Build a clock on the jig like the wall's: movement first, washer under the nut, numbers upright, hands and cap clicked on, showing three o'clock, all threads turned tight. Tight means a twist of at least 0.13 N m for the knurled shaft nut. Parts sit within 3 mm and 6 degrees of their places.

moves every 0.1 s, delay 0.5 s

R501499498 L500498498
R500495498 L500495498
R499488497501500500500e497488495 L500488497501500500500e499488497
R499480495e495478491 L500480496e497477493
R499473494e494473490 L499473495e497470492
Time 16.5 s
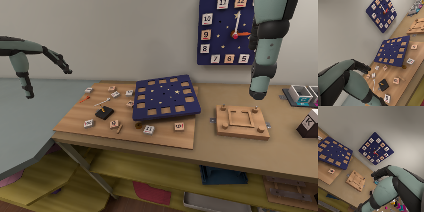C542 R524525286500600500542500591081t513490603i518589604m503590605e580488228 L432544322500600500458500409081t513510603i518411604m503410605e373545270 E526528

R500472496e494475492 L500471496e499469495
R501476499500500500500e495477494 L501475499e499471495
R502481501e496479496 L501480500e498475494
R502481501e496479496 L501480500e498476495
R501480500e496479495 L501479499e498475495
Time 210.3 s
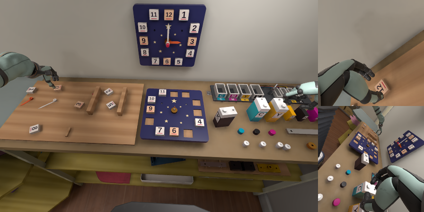C552 R608600322500600500411500545013t514522591i515557591m505537562e631536244 L377627377500600500520500402038t512486605i518436606m503435606e387562283 E503544

hold
hold
hold
L499498498
hold
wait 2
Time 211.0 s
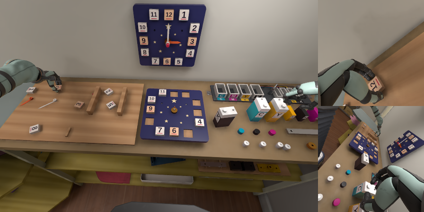C552 R608600322500600500411500545013t514522591i515557591m505537562e632536244 L377632378500600500520500402038t512486605i518436606m503435606e389567285 E503544

Lt501494500i500506500m500506500
hold
Lt500494500i500506500m500506500
Lt500495500i500507500m500506500
Lt500500499i500502499m500502499
Lt501494499i499505499m500503499
Lt501488497i499507498m500503498
Lt501484497i499509498m500504499
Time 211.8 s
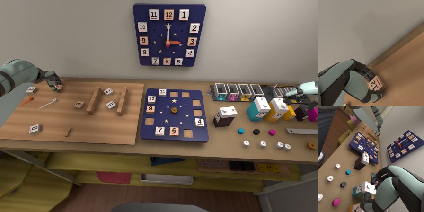C552 R608600322500600500411500545013t514522591i515557591m505537562e632536244 L377632377500600500520500402031t513483605i518440606m503439606e389567284 E503544

L501492499500501500500
L502481498500503500500t501485497m500505499
L508471497500507500500i500510497
L520465496500513500500
L532467495500517500500
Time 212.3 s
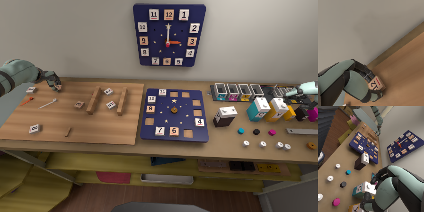C552 R608600322500600500411500545013t514522591i515557591m505537562e632536244 L377632377500600500520500402028t513482604i518442606m503442606e389567284 E503544

L542475493500518500500
L548484492500518499500
L550491492500518499500e501496502
L551495493500519499500e504498505
L551497492500519500500
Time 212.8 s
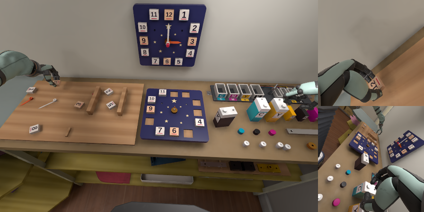C552 R608600322500600500411500545013t514522591i515557591m505537562e632536243 L381622377500600500509500400027t513481605i518442605m503442606e386561282 E503544

L551499492500518500500
L551498492500518499500
L551498492499518499500
L550498492499518500500
L550499492500519499500
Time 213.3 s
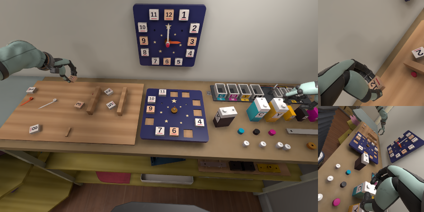C552 R608600322500600500411500545013t514522591i515557591m505537562e632536244 L406614374500600501475500403027t513481605i518442605m503442606e384557280 E503544

L550499492500518499500
L550498493500518500500
L550498493500518500500
L550499492500518499500e527505518
L550499492500518499500
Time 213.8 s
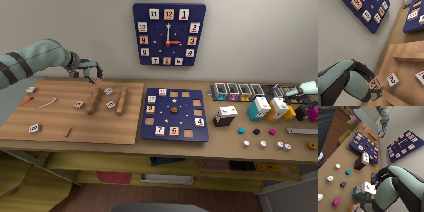C552 R608600322500600500411500545013t514522591i515557591m505537562e631536243 L434614370499600500444500417027t513481605i518442605m503442606e389559286 E503544

L549498492500518500500
L549498492500518500500
L549499492500518499500
L549499492501518499500
L549499492501518500500
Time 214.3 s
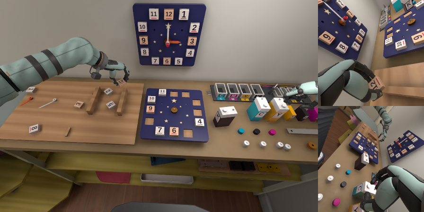C552 R608600322500600500411500545013t514522591i515557591m505537562e631536243 L462614366500600500419500442027t513481605i518442605m503442606e401563294 E503544

L549499492500517500500
L546501493500516500500
L542502494501515500500
L532506494501512499500
L518513495500508499500
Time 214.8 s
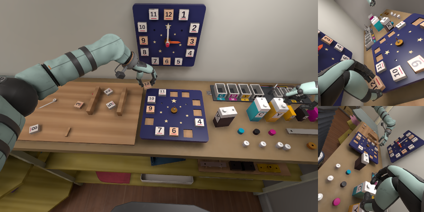C552 R608600322500600500411500545013t514522591i515557591m505537562e631536243 L490614362500600500404500473027t513481605i518442605m503442606e420567303 E503544

L507512497500504500500
hold
L499499499
hold
L499498498
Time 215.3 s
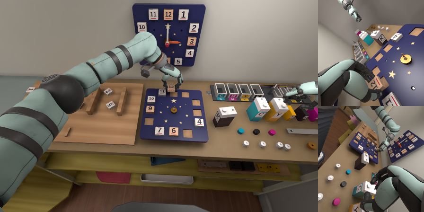C552 R608600322500600500411500545013t514522591i515557591m505537562e631536243 L514616359500600500400500503027t513481605i518442605m503442606e445568305 E503544

L499500498
L499502498
L499502498501500499500
L498502498
L498502498
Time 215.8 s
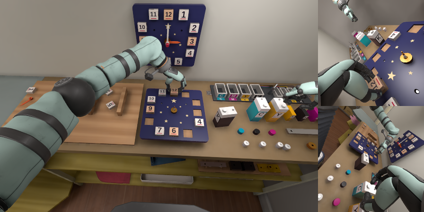C552 R608600322500600500411500545013t514522591i515557591m505537562e631536243 L516620359500600500400500506027t513481605i518442605m503442606e450569305 E503544

L499503498
hold
hold
hold
L498499499
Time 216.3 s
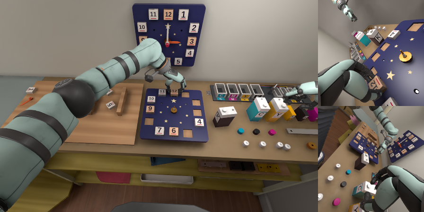C552 R608600322500600500411500545013t514522591i515557591m505537562e631536243 L516622359501600501400501506027t513481605i518442605m503442606e449570305 E503544

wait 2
Lt500489498i500507499m501504499
Lt500496500i500502500m500501500
Lt500501500i500499500m500499500
Lt500501500i500499500
Lt500502500i500498500m500498500
Lt500502500i500498500m500497500
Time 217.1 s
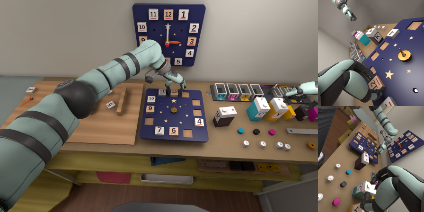C552 R608600322500600500411500545013t514522591i515557591m505537562e631536243 L516623359501600501400501506027t513481605i518443605m503442606e450571304 E503544

L499498498t500505500i500495500m500494500
Lt500503500
Lt500501500
Lm500500499
L498496498
L496486498500498500500
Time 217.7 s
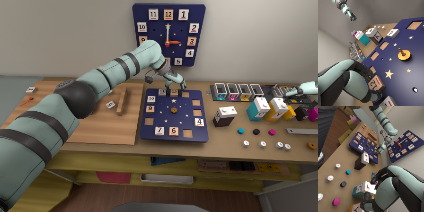C552 R608600322500600500411500545013t514522591i515557591m505537562e631536243 L516623359501600501400501506033t512484605i518440606m503439606e450571304 E503544

L491476498500495500500e482488504
L475473497500489500500
L459477496500484500500
L449484494499482499500
L445491494499482499500
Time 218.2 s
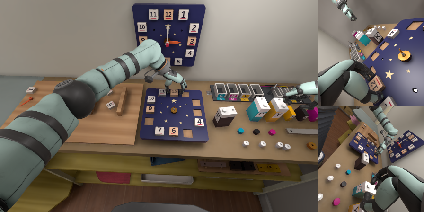C552 R608600322500600500411500545013t514522591i515557591m505537562e631536243 L516622359501600501400500506038t512486605i518436606m503436605e449571304 E503544

L444495495499482500500
L444497495499482500500
L444498495500481500500e455490479
L444499495500481500500e459488477
L444499494499482500500
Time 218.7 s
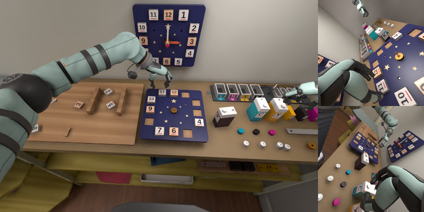C552 R608600322500600500411500545013t514522591i515557591m505537562e631536243 L498611357501600501402501480038t512486605i518436606m503436605e425566304 E503544

L445498495499482500500
L445499495499482500500
L445499495500482500500
L445500495500482501500
L445501495499481501500
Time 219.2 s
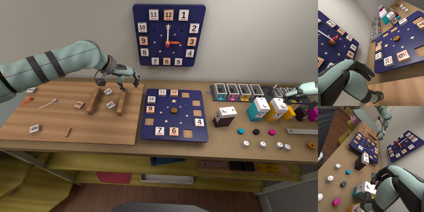C552 R608600322500600500411500545013t514522591i515557591m505537562e631536244 L467611355500600501415501447038t512486605i518436606m503436605e398561293 E503544

L445503495499481500500
L447506496500482500500
L455513496500484500500
L464519496500486501500
L478523498500490501500
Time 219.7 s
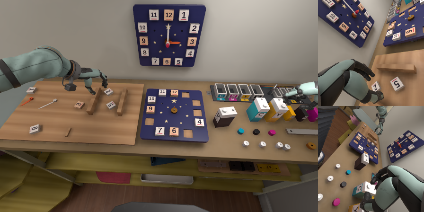C552 R608600322500600500411500545013t514522591i515557591m505537562e631536244 L437611353500600500438500421038t512486605i518436606m503436605e381555277 E503544

L491522499500494500500
L498513499
hold
hold
hold
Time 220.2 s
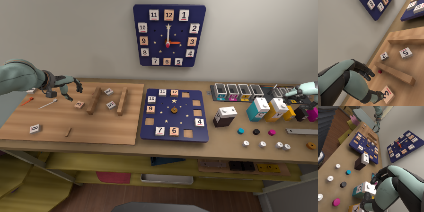C552 R608600322500600500411500545013t514522591i515557591m505537562e632536244 L413618351500600500465500406038t512486605i518436606m503436605e374552266 E503544

L500509499500499500500
L499520499
L499520499501499500500
L499514499e503506505
L500507499
hold
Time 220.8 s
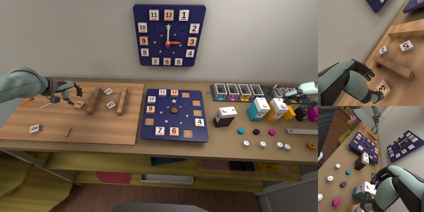C552 R608600322500600500411500545013t514522591i515557591m505537562e631536244 L412624351500600500469500405038t512486605i518436606m503436605e374555266 E503544

hold
hold
Lt500494500i500506500m500505501
Lm500505501
Lt500494500i500506500m500505500
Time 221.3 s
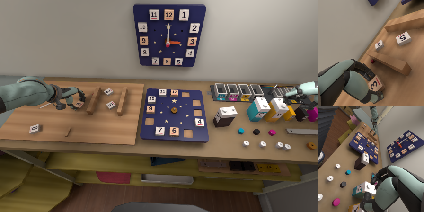C552 R608600322500600500411500545013t514522591i515557591m505537562e632536244 L412632351500600500470501405038t512486605i518436606m503436605e375559268 E503544

Lt500494500i500507500m500506500
Lt500498499i500502499m500502499
Lt501493498i499505499m500503499
Lt501487496i499507497m501503498
Lt501484496i499509497m501504498
L500492499500501500500
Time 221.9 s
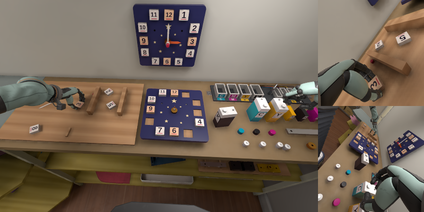C552 R608600322500600500411500545013t514522591i515557591m505537562e632536244 L411632351500600500470501405030t512482605i518440606m503440606e375559268 E503544

L501481499500503500500m500505499
L506469498500506500500i500509498
L514459497500510500500
L525458495500512500500
L536465494500513500500
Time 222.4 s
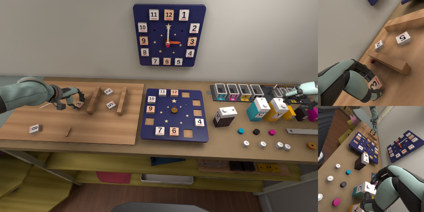C552 R608600322500600500411500545013t514522591i515557591m505537562e632536244 L411632351500600500470500405027t512481604i518442605m504441605e375559268 E503544

L544475494499514500500
L549484493499515500500
L551490493500515499500
L552495492500514499500
L552498491500514500500
